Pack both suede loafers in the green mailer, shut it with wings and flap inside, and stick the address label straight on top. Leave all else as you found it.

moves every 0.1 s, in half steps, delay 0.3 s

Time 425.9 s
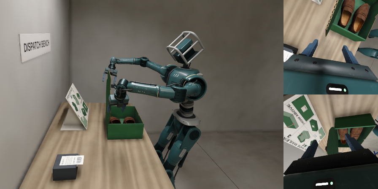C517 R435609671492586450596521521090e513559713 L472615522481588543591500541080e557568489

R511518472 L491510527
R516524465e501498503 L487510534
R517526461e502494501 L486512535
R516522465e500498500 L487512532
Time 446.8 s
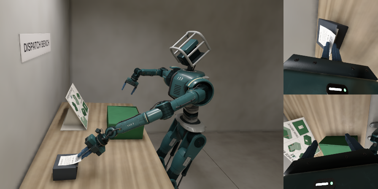C517 R478628674460591492590540517090e564581717 L434661464427567484565575514005e541591482

L500498500
L498486499
L496466499
L492444497500500500500
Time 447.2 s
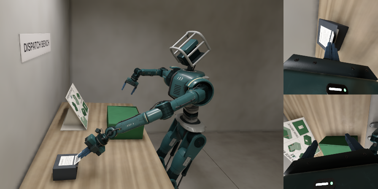C517 R478628674460591492590540517090e564581717 L434661464427566484565575514000e541591482

L490432499501500498500
L487422500501500498500
L496420518501500496500e503442486
Re500502500 L509422541501502496500e510428482
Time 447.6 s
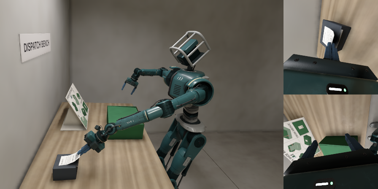C517 R478628674460591492590540517090e564581717 L433655464427567484565574514000e541587480

L526428566499502496500e523424476
L541436586500502494500e527430477
L545450599502500494500e519442487
L543464610501500496500e511454498
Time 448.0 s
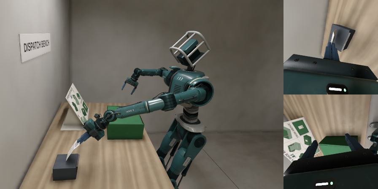C517 R478628674460591492590540517090e564581717 L433638468429569485567573514000e543575476

L543482618501502496500e500470506
L541494623e488480517
L538500625e479488525
L538502625501500498500e472490533
